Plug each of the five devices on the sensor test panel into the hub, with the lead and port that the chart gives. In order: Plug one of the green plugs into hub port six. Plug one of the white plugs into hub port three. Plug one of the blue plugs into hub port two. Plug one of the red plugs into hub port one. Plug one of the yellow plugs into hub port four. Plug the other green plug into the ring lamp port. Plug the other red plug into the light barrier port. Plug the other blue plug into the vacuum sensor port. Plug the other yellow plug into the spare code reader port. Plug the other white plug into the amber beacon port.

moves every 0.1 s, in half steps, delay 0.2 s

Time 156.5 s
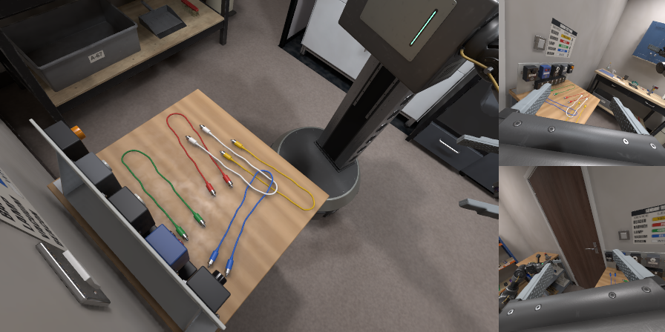C559 R546543397494507400401508506110e503552502 L599593304404507525524487596110e714624312

hold
B504500495
B516500481
B531499463
R487504497 L487504497 B545498446
B554497436
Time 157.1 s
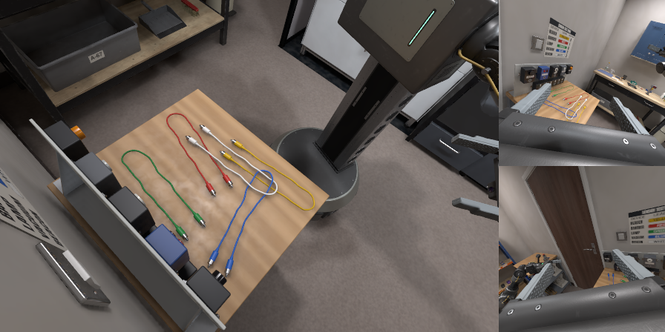C559 R541542399489507401401508512110e501552506 L589592304405506530529487595110e702624305

L488502501 B558497433
R497500505 B555497436
B547497444
L507496502 B535498458
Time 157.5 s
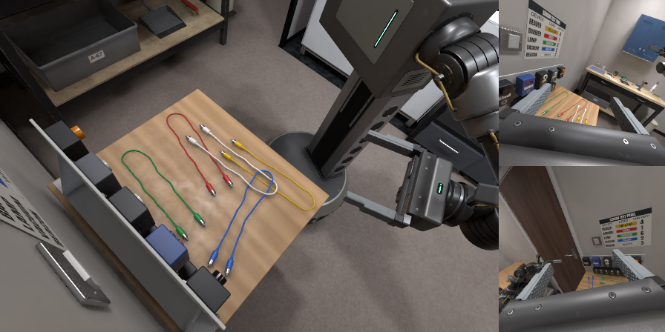C559 R510543408471507405405509530110e494552521 L540593305412507547546486588110e654623285

R509496502 B520499478
L510496499
R514496496 L514498498
R512496497 L512498497
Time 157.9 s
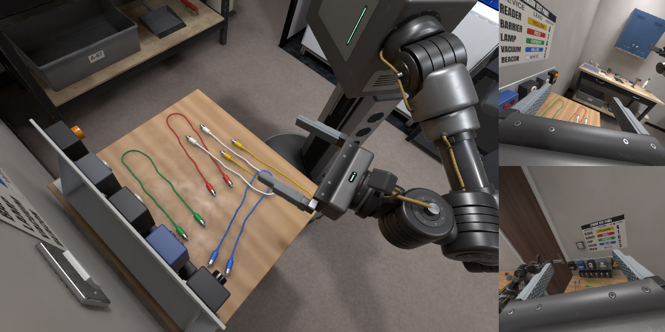C559 R499544414463507407408509537110e492552528 L520593309416507554553486584110e632623280

hold
hold
hold
hold
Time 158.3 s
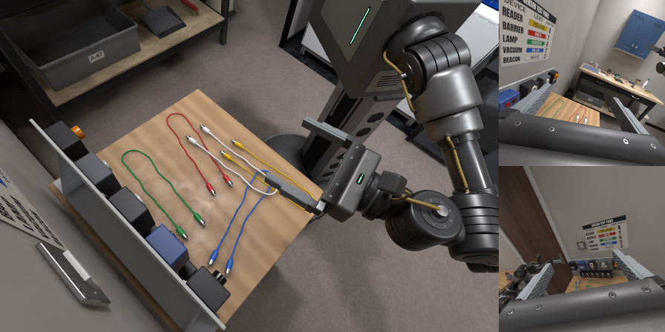C559 R500543413463507407408508537110e492552527 L522593309416507554553486584110e633624280

L504498501
hold
hold
hold
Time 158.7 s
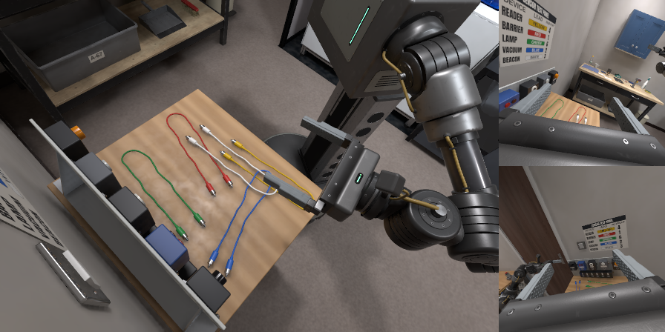C559 R501543413463507407408508537110e492552527 L522593309416507554553487584110e633624280

Le492506500
Le480524503
Le464538506
Le458542507
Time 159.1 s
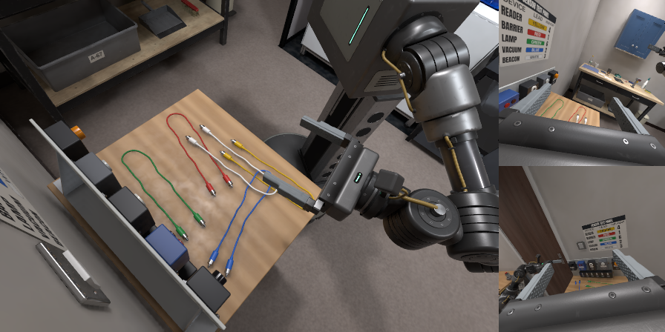C559 R501543413463507407408508537110e492552527 L522593309416507554553487584110e631625280

Le456538508
Le454536506
Le448536508
Le446534508
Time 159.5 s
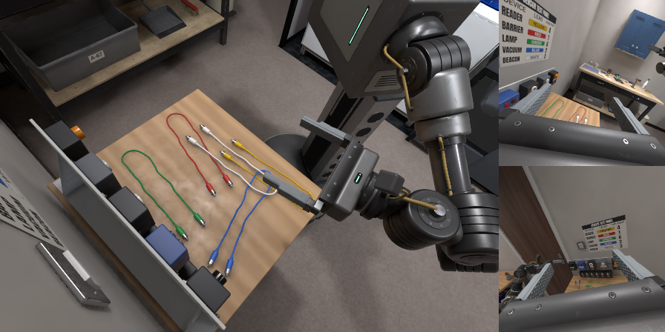C559 R500543413463507407408508537110e492552527 L522593309416507554553487584110e623633282

Le444530509
L491510498500498494460
L478528496504492482460e495486491
L461546492506482467460e522452475
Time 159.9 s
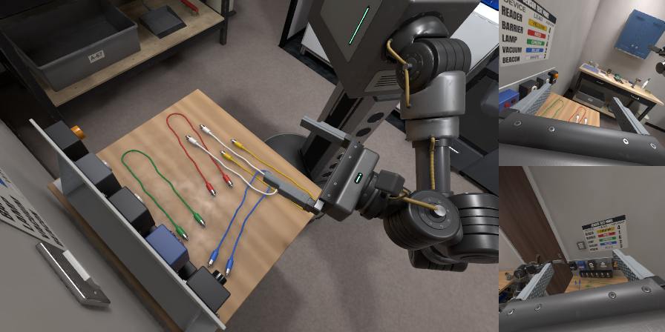C559 R500543413463507407408508537110e492552527 L522594309416507554553486584110e613639283

L447562489510474452460e519426462
L443570488511464441460
L443570488512458439460
L452556490511458447471e473378455
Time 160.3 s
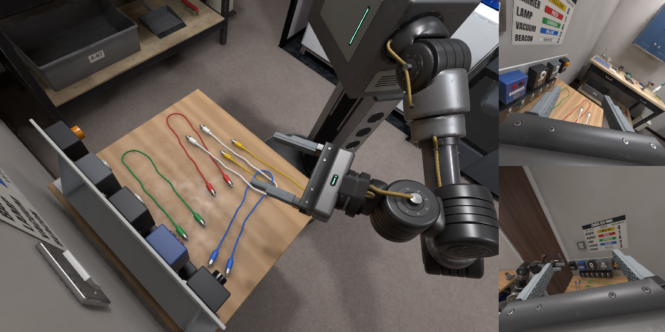C559 R501543413463507407408508537110e492552527 L512605307414530542532468589063e616626277

L467540492508466461500e475396467
L478528494505472472500e473418478
L484524494504476478500
L483522492504476478500
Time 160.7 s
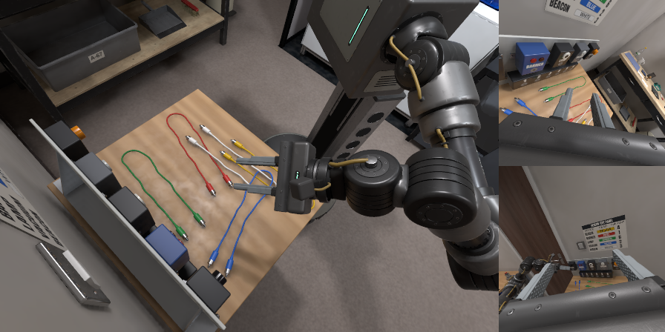C559 R500543414463507407408508537110e492552527 L504614305419553524499458591034e611606270

L482524495504476478500
L480524495504474478500
L477526498504472476500e404502505
L477524498502472477500e420466503
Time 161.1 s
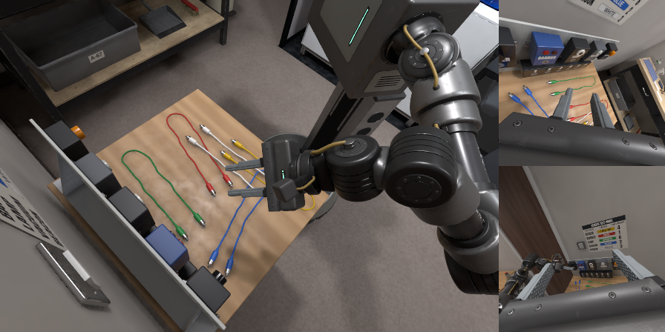C559 R500543413463507407408508537110e492552527 L501619304424564513478456587034e599603269

L479524497500472477500e440436500
L481524497501470479500e447422502
Re501500502 L482524495501468481500e448422506
Re501500504 L480526495501468481500e443422511
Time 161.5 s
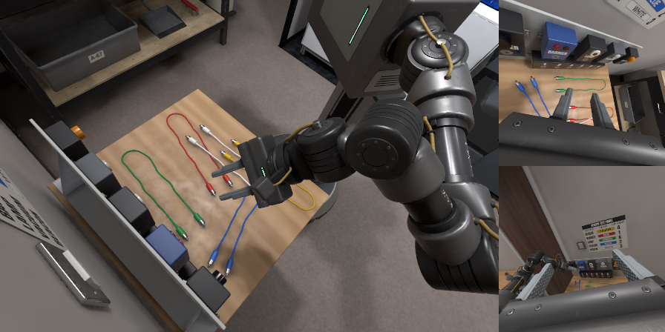C559 R500543413463507407408508537110e492552527 L497623303433574500456460580034e586593269

L480528495501466479500e435422520
L474536495500458475500e414410534
L471542493497450474500e396404551
L469550492493442473500e377406573
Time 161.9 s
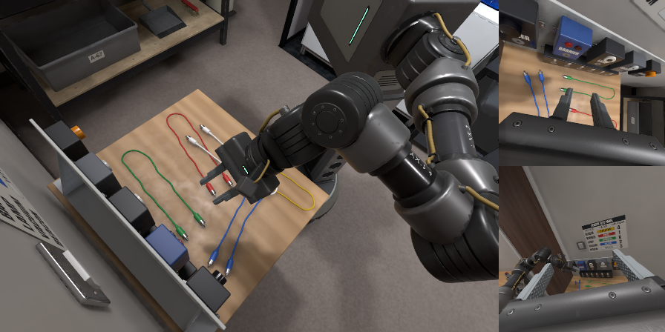C559 R500543413463507407408508537110e493552527 L492629303446583486433467566034e573578273

L467556492488434472500e360418596
L467566492484428473500e349438617
L469572492481428476500e351470631
L471576493478430479500e358504640
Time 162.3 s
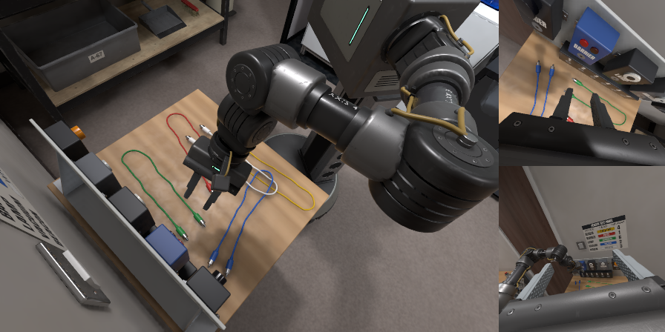C559 R500543413463507407408508537110e493552527 L485640301473589463407485532034e547562289

L474582495476432482500e367536646
L476582496475442486500e388564636
L479578499478452489500e413578621
L484568500483466492500e436574602
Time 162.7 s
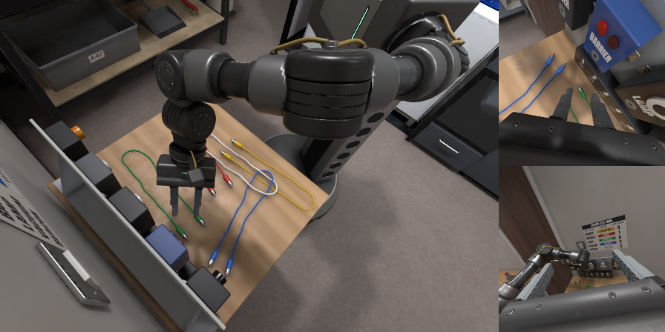C559 R500543413463507407408508537110e493551527 L480655299505583444401498488034e522566316

L488560501488478495500e457562580
L492540500493490498500e478540547
L496522501
hold
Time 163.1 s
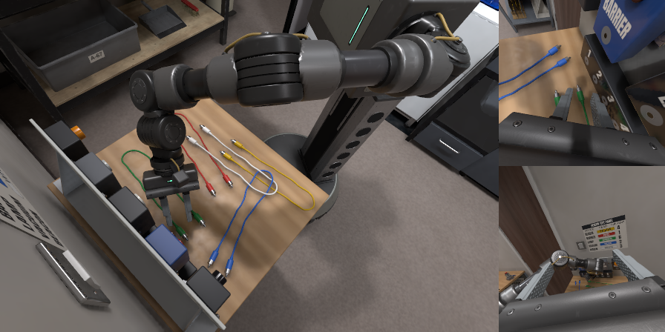C559 R500543413463507407408508537110e493551527 L477666299519577439404500471034e512578332

hold
hold
L501518496500500500496
L501536489
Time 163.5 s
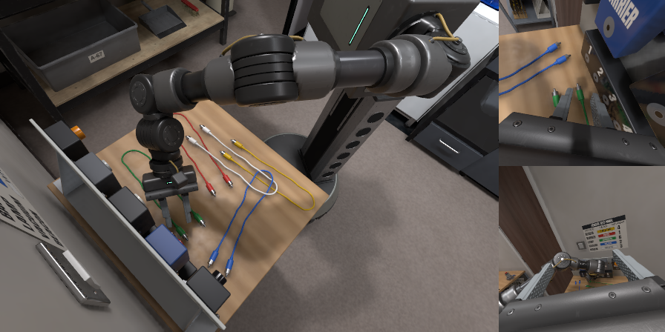C559 R500543413463507407408508537110e493552527 L476666299519577439404500471034e512579333

L505548486
L505542488
L506534492
L503522495
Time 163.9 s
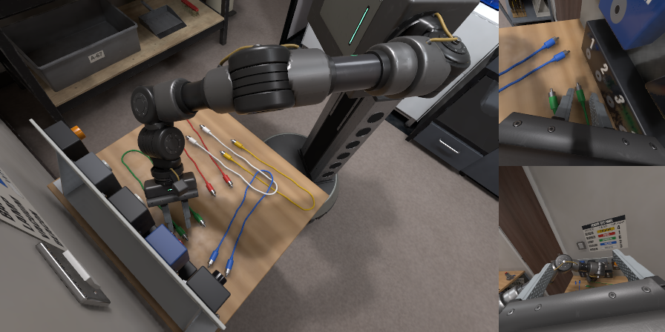C559 R500543413463507407408508537110e493552527 L477674296519577439404500471030e512585333

L501512498
hold
hold
L502500499500500500470
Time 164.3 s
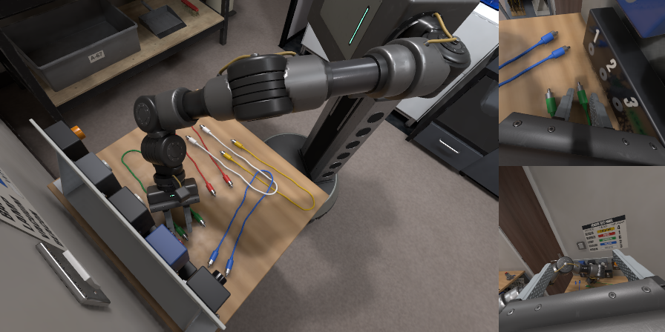C559 R500543414463507407408508537110e493552527 L477677296519577439404500471030e512587332

hold
hold
L500500500
hold
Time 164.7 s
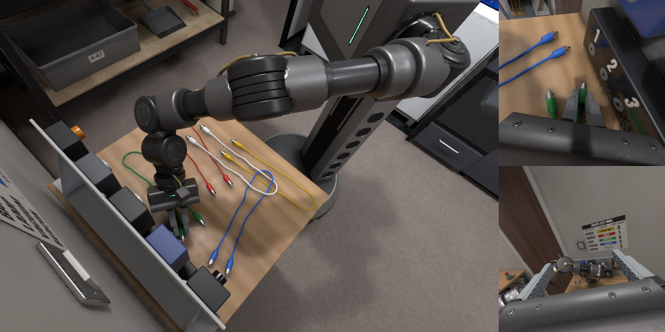C559 R500543414463507407408508537110e493552527 L478677296519577439404500471014e512587332

hold
L506482515
L513462532500504500500
L517440549504516501500
L519430561506530500500
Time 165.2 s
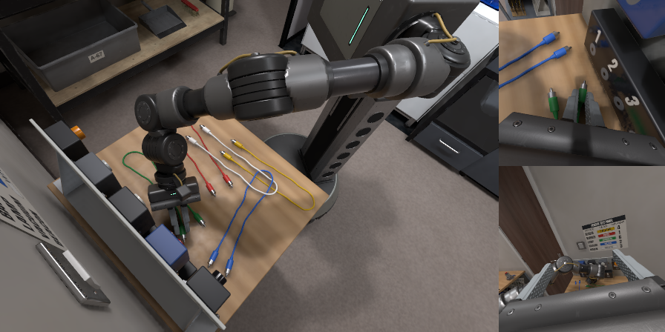C559 R500543413463507407408508537110e493552527 L478674299518577439404500472014e512583332

L502426576508546500500
L478436589508558500500e513416511
L443458594508568498500
L417478591504574499500
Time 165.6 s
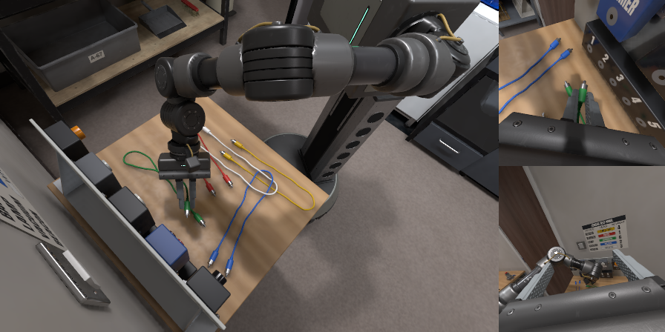C559 R501543413463507407407508537110e493552527 L479661312500580440400500500014e516567329

L401496585499574502500
L397504578495572505500e490512523
L403520555493562506500e488538508
L414536527493548506500e491556488
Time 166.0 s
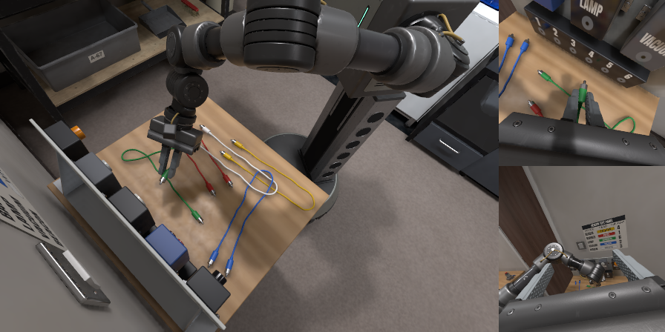C559 R500543414463507407408508537110e493552527 L461658329472580447412500547014e514563336

L434546495495530505500e493570473
L451548474499516502500e500574461
L465536464e504562462
L474524466e505546472
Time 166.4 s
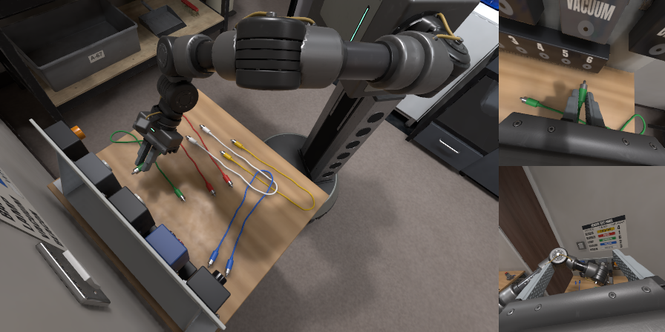C559 R500543414463507407408508537110e493552527 L447666331458577452426501567014e513575333

L486510479e500528485
L495504491
hold
hold
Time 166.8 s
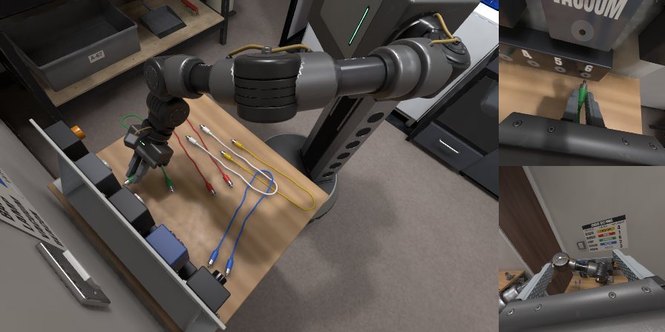C559 R500543413463507407408508537110e493552527 L444669327457577453426500567014e513582329

hold
L496500493
L492502488
L490502486
L488500487
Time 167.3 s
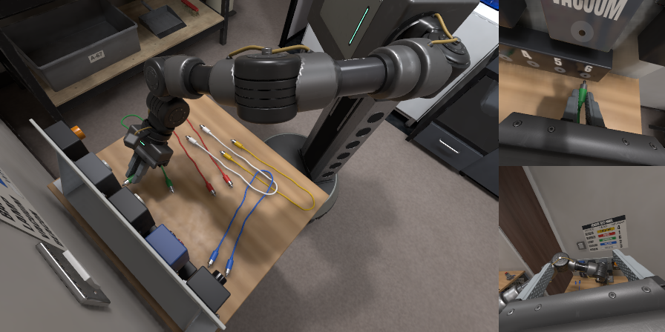C559 R500543413463507407408508537110e493552527 L443669326457577453426500567014e514582329

L486498485
L485500483
L485500483
L488500485
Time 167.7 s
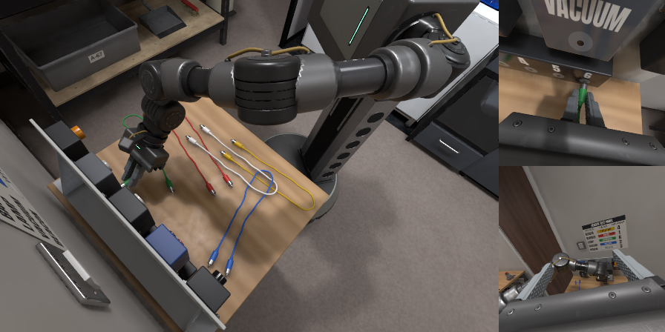C559 R501543414463507407408508537110e493552527 L441669324458578453426500567014e514583328

L488500485
L491500488
L497500497
L502500501
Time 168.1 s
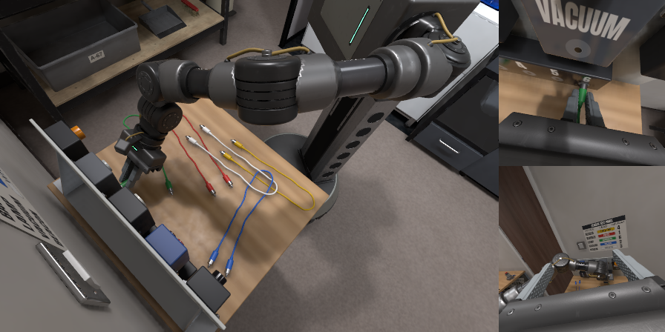C559 R501543414463507407408508537110e493552527 L440669323458578453426500567014e514583328

L503500503
hold
hold
hold
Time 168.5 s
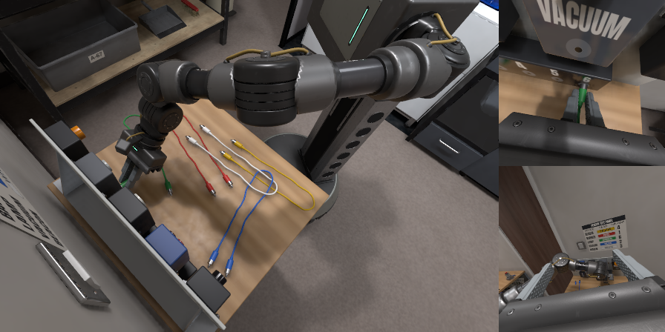C559 R500543413463507407408508537110e493552527 L440669323457577453426500567014e514583328

L504500501500500500520
hold
hold
hold
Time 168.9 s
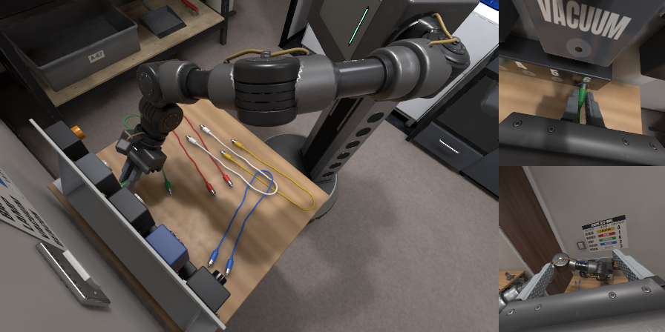C559 R500543413463507407408508537110e493552527 L441669323457577453426500567022e514583328

L503490505
L513476517
L529466531501510498500
L546464548504528491500
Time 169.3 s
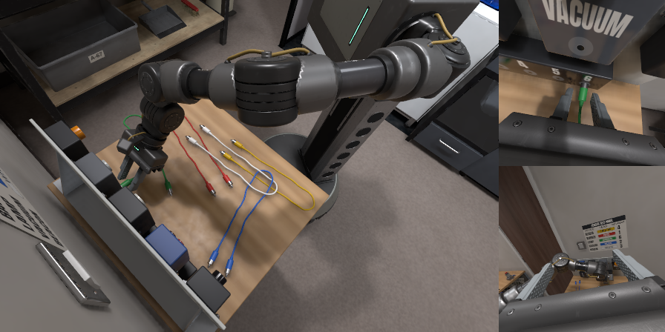C559 R500543413463507407408508537110e493552527 L441668324457577453426500567034e514581328

L559470557507548486500
L562480562508564483500e541454431
L559492559507572486500e548464425
L557500557508578490500e550478424
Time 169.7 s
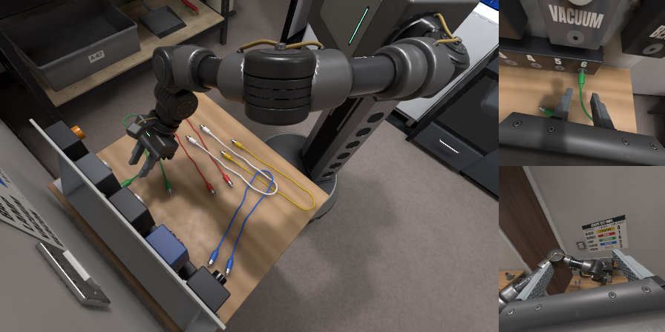C559 R500543414463507407408508537110e493552527 L450662333453581465442502582034e519572318

L554502556507578494500
L554502554508578498500
L554502556507578504500
L554504556506578509500
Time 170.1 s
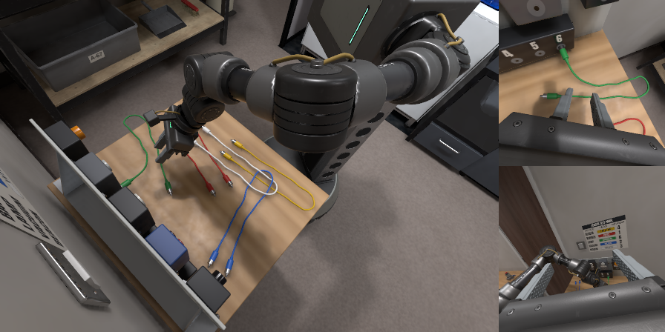C559 R500543414463507407408508537110e493552527 L461661345447585494490501599034e530569304

L555510560506574513500
L555516560506566515500e543540451
L552520554506552515500e532540464
L545522544503536512500e518530481
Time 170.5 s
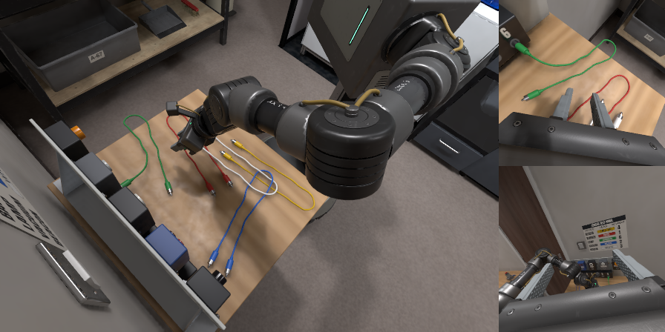C559 R500543413463507407407508537110e493552527 L472663356447581524539499592034e539576292

L531518529502520506500e506524492
L514510515e501512498
hold
hold
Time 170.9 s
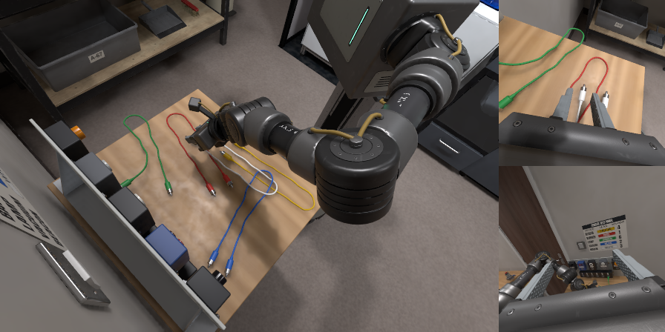C559 R500543413463507407408508537110e493552527 L479666363448577536558501581034e541580290

hold
L494518502502500499491
L488536503
L487546506
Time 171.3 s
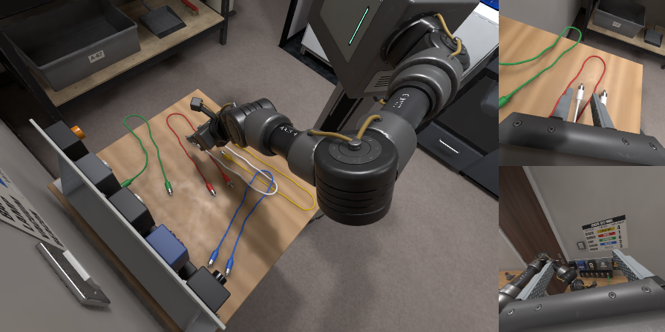C559 R500543413463507407408508537110e493552527 L479667363448577537558500581034e541581290

L489542505501502502500
L493532504
L497524503500500500495
L499512504
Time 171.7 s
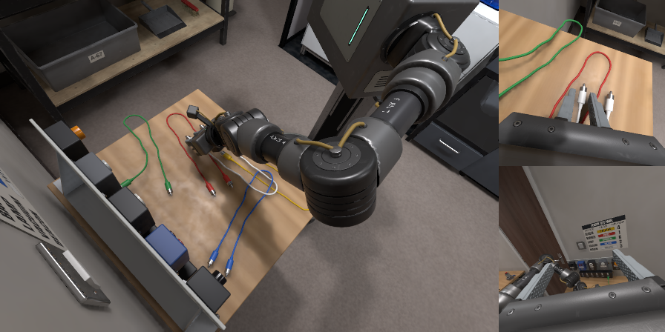C559 R500543413463507407408508537110e493552527 L477676364448577538559500581025e539588291

L501504504
hold
hold
hold
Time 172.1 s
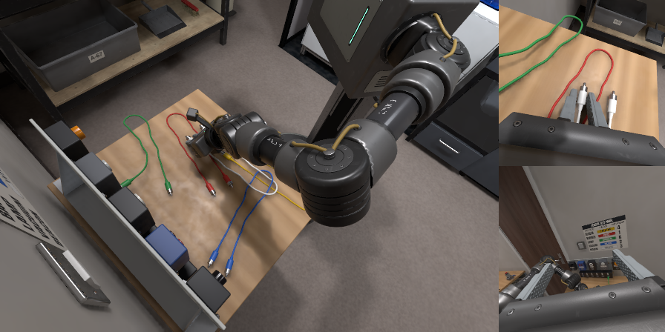C559 R500543413463507407408508537110e493552527 L477677365449577538559500581020e538589292

L500500500500500500480
hold
hold
hold
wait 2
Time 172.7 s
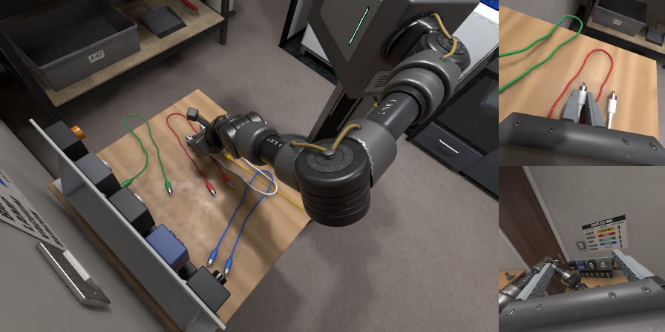C559 R500543413463507407408508537110e493552527 L477677365449577538559500581014e538589292

hold
hold
hold
L500476494
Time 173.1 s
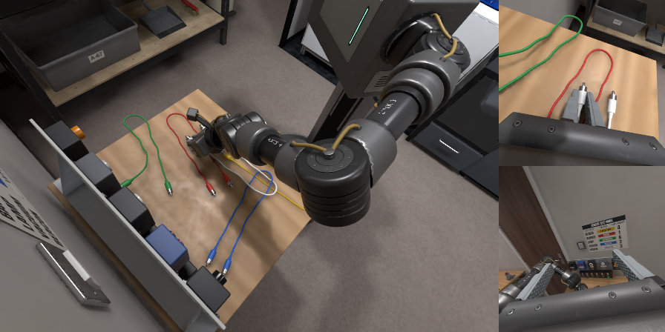C559 R500543413463507407408508537110e493552527 L477677365449577538559500581014e538589292

L502450485500496500500
L501422473498482494500e511426495
L504414462497464488500
L502416437496444485500
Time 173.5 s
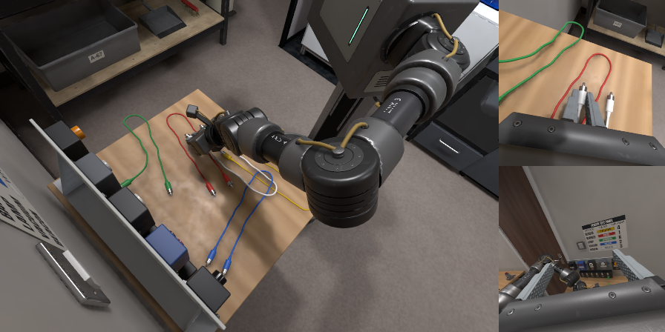C559 R500543413463507407408508537110e493552527 L477669362448577536555499583014e540582291

L503432412495430483500
L502458392494420485500
L504482385493416489500e492466517
L506498382493414496500
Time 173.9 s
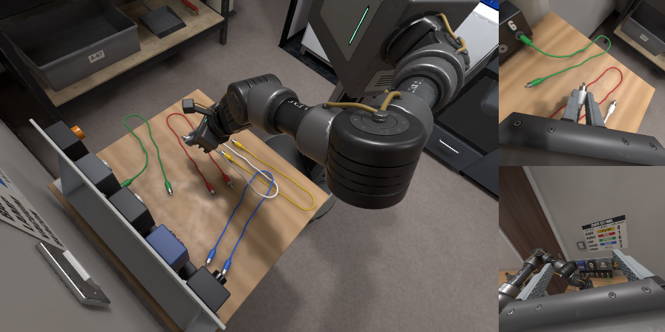C559 R500543414463507407408508537110e493552527 L478655347446583511515497599014e542566292

L504502383492412500500
L501504380491414506500
L499512380490418511500
L492532392492430515500e467522525
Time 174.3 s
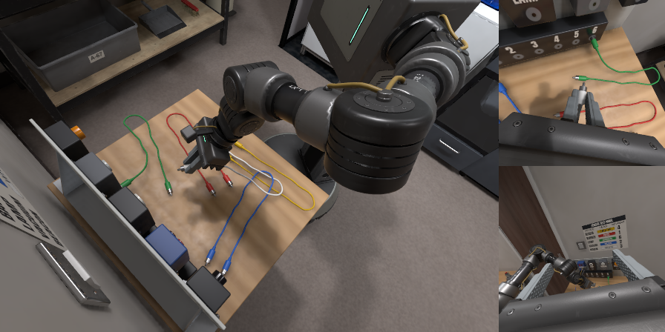C559 R500543413463507407408508537110e493551527 L478655324450584477459501591014e539564296

L484550411492444515500
L474556435494464510500
L469552454495482505500e487566497
L470540467e501556487
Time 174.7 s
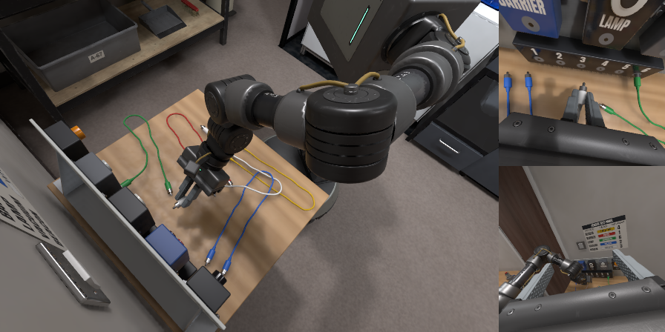C559 R500543413463507407408508537110e493551527 L476663306457578455428500569014e533570299

L478528471e508544483
L487512481501500502500e504520491
Le503508495
hold
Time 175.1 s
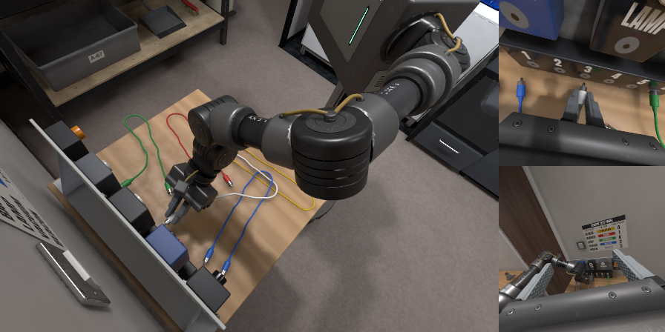C559 R500543413463507407408508537110e493552527 L471669301457577453426500567014e534579297

hold
hold
L495498497
L490496492
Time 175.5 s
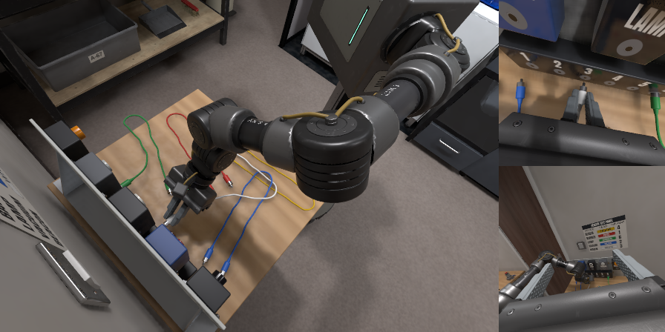C559 R500543414463507407408508537110e493552527 L471669301457577453426499567014e534579297

L487496489
L488498487
L488500485
L486498485
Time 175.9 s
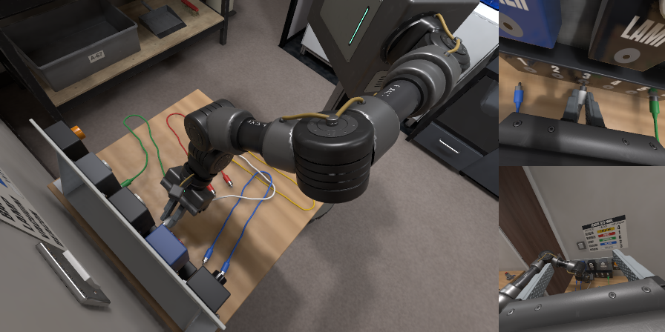C559 R500543414463507407408508537110e493552527 L469669299457577453426499567014e534579297

L486500485
L486500485
hold
hold
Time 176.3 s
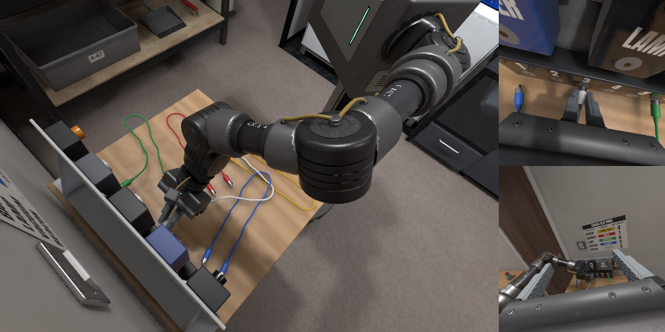C559 R501543414463507407408508537110e493552527 L468669297458578454426500567014e535579296

L498498499
L501498504
hold
L501498504
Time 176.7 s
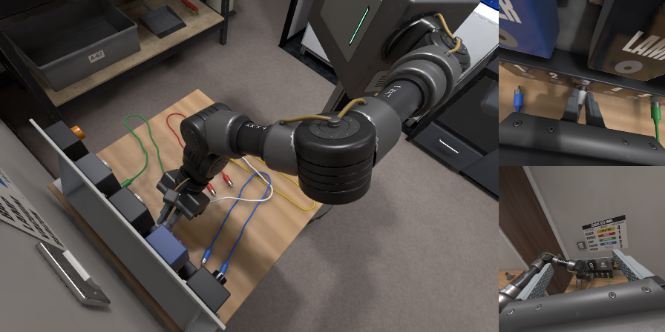C559 R500543413463507407408508537110e493552527 L467669297457577453426499567014e535579296

L503498503500500500500
hold
L503498503
hold
